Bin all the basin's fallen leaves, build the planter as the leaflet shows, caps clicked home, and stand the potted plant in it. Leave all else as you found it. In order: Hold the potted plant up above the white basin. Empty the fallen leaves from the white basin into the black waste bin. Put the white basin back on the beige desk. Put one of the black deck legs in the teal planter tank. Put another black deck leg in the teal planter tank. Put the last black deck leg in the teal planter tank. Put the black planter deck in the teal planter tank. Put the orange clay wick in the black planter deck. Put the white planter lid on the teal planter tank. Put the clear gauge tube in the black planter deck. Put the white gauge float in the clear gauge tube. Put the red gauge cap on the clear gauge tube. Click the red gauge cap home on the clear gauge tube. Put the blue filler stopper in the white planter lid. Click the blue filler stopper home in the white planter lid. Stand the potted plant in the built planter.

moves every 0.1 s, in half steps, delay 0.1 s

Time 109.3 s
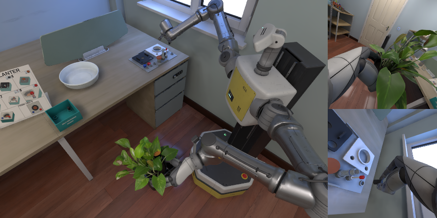C549 R512689605546585527450500586003t516536634i517562635m507548568r489546560e588617576 L498671323415543529532500595071t512492634i525401637m508408635r489453560e611619283

Rt501515495 Lt496484499 B499474545
Rt501515495 Lt496484499 B499469553
Rt501515495 Lt496484499 B499465560
Rt501514495 Lt496484499 B499461566
Rt501514496 Lt496484499 B499458572
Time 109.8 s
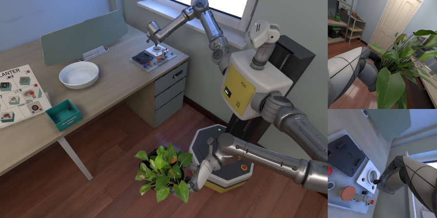C549 R482689596541585534436500577003t516536634i517562635m507548568r489546560e562617580 L516671316411543514516500599071t512492634i525401637m508408635r489453560e634619295

Rt501514496 Lt496484499 B500455577
Rt501514496 Lt496484499 B500453581
Rt501515495 Lt496484499 B500452583
Rt501515495 Lt496484499 B500451584
Rt501515495 Lt496484499 B500451584
